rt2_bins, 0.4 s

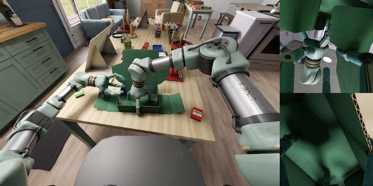R 481 7 797, -6 1 -100, -44 90 3, 127, tips 0 -71 145, 61 34 146, -63 39 145. L 531 97 895, -10 -99 -12, 68 2 -73, 58, tips 0 37 147, 33 -18 147, -33 -19 146. Base. Head 0 47. Camera 102 1 1297, 68 0 -73, 0 -100 0

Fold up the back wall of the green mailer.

0 128 128 128 128 128 128 54 128 128 128 128 128 128 128 128 128 118 129 121 126 98 129 149 128 128 128 128 128 128 128 128 128 128 128 128 128 128
